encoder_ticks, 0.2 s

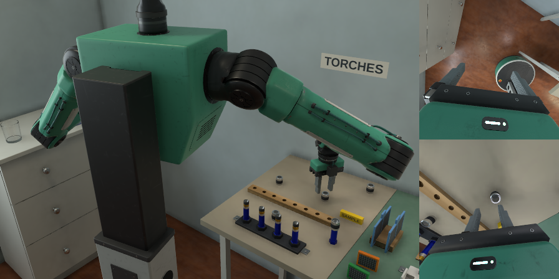R joints 30 55 -58 95 57 -73 -9, 503 -375 847, 0 1 -100, 70 -72 -1, 41. L joints 2 44 5 110 47 -110 10, 453 478 993, 0 0 -100, 0 -100 0, 110. Torso joints 816. Base. Camera -763 -580 1661, 79 42 -44, 45 -89 -4
2394,2670,1393,3128,2700,1213,1947,41,2074,2544,2110,3296,2578,796,2165,110,816,0,0,2048

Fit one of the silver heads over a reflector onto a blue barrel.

2420,2644,1380,3076,2702,1218,1847,41,2073,2544,2111,3298,2579,796,2166,110,816,0,0,2048
